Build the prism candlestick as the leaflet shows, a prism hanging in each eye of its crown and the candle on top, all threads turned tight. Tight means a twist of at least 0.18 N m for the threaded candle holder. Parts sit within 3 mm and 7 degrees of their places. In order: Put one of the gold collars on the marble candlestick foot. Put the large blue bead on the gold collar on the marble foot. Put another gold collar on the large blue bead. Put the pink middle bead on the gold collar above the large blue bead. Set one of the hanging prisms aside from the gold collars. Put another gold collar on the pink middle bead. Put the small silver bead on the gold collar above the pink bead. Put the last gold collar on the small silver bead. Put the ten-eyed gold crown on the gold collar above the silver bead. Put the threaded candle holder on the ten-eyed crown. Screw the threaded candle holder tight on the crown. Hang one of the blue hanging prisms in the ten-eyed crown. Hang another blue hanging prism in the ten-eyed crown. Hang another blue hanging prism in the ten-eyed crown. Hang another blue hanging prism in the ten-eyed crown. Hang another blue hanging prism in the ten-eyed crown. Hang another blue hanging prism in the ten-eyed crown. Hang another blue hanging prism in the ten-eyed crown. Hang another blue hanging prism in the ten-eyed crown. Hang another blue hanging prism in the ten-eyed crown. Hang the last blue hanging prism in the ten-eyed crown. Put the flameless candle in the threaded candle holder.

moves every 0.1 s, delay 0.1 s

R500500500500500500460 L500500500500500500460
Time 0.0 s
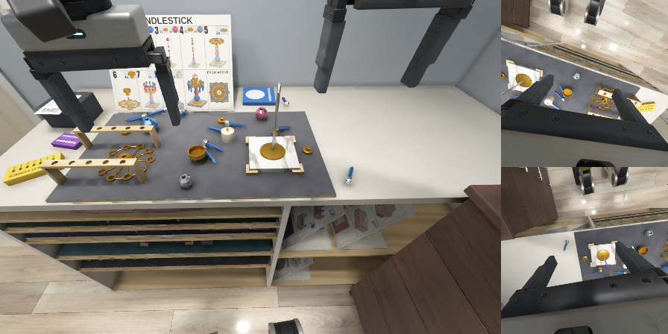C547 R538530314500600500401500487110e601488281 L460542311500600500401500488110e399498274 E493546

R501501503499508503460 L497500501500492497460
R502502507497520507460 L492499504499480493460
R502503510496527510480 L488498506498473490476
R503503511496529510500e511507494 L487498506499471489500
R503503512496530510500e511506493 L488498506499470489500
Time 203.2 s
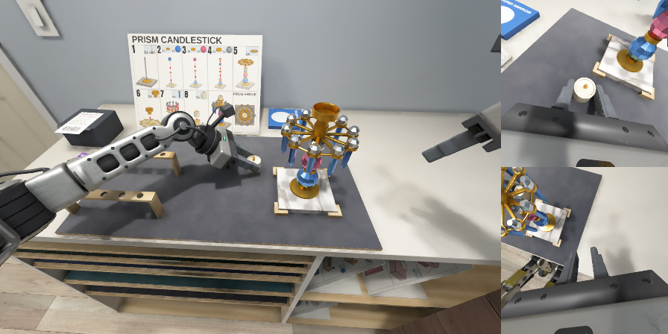C544 R580557317480590538588500547024e630527239 L506594352577562515519500402037e413564292 E503544

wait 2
L500480500500500500490
L500460499
L503447498
L506443497
L507441496
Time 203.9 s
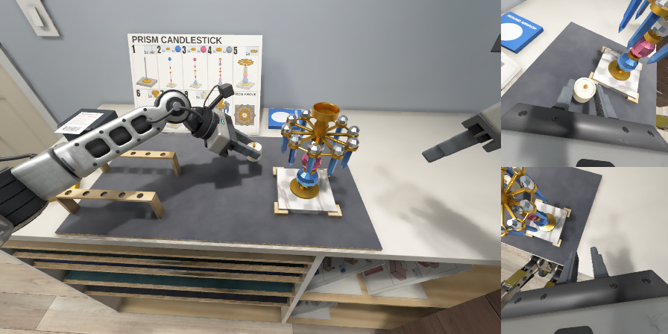C544 R580557317480590538588500547024e630527239 L506579351577562516519500402036e411558295 E503544

L508441494
L513444491
L520448487
L528453483
L533458479
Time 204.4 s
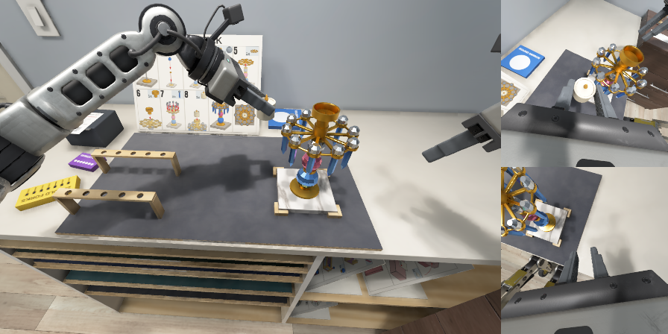C544 R580557317480590538588500547024e630527239 L512550348577562515519500402036e416543302 E503544

L538469474
L541481473500500499500
L536495477
L526506483
L513507490
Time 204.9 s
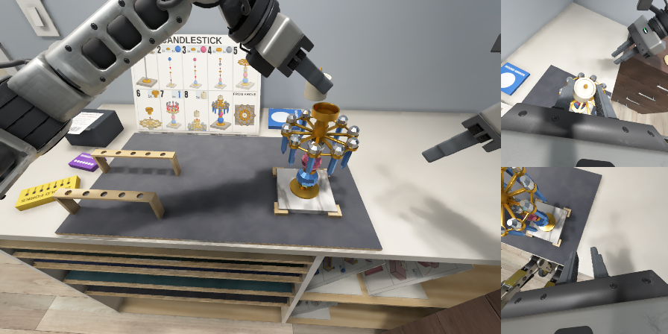C544 R580557317480590538588500547024e630527239 L531533335577562515519500402036e429534307 E503544

hold
hold
hold
L500501502
L500503503
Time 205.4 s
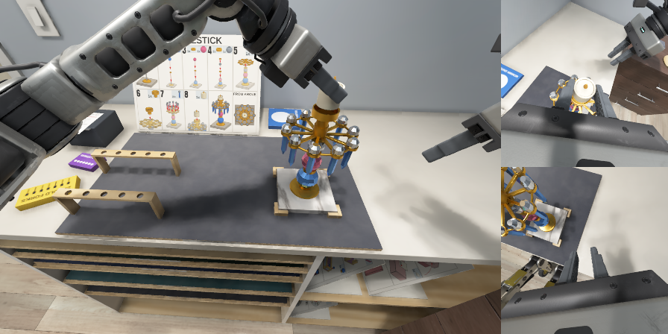C544 R580557317480590538588500547024e630527239 L536536331577562515519500402036e431534308 E503544

L500505501
L499507500
L499509500
L500508500500500500511
L500505501
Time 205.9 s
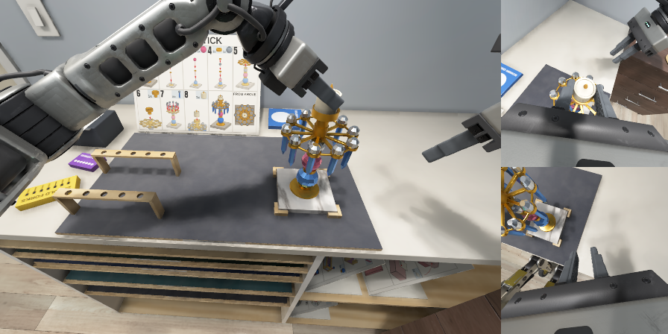C544 R580557317480590538588500547024e630527239 L536539332577562515519500402039e430536308 E503544

hold
hold
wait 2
L495487499
L489474497
L486470495
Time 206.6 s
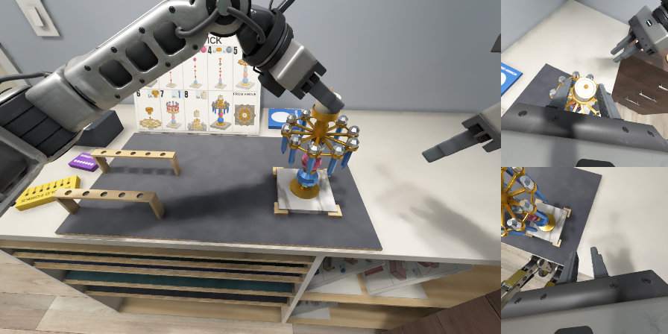C544 R580557317480590538588500547024e630527239 L535538332577562515519500402047e430536307 E503544

L485474492
L480481482
L474487471
L470491466
L469494463500500500523
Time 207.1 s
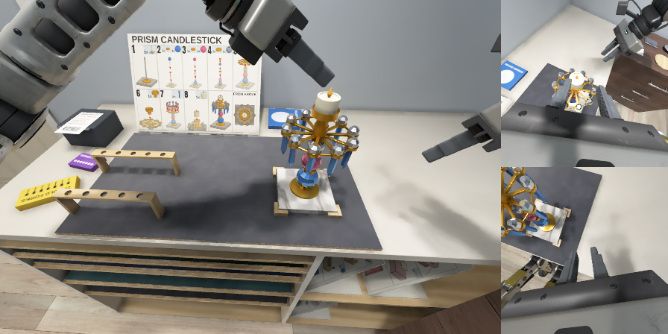C544 R580557317480590538588500547024e630527239 L526526325577562515519500402047e421530305 E503544

L469495462e469496485
L472495465e473494485
L483497478
hold
L500501500
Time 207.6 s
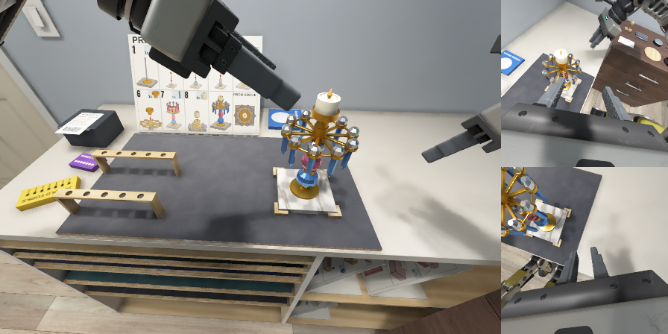C544 R580557317480590538588500547024e631527239 L510523306577561516520501402070e407529298 E503544

hold
hold
hold
hold
hold
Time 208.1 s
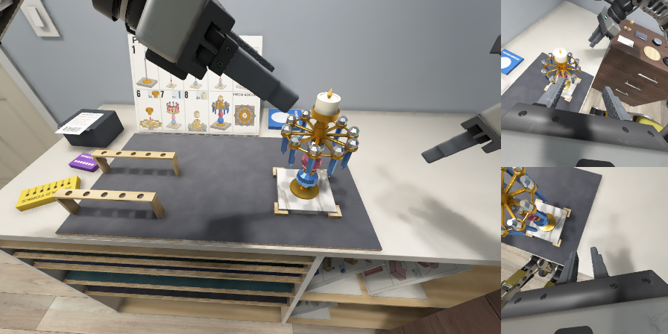C544 R580557317480590538588500547024e630527239 L510523306577562516520500402070e407529298 E503544

hold
hold
hold
hold
hold
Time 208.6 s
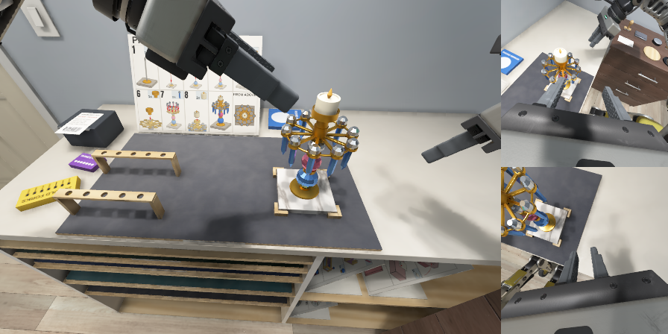C544 R580557317480590538588500547024e630527239 L510523306577562516520500402070e407529298 E503544

done
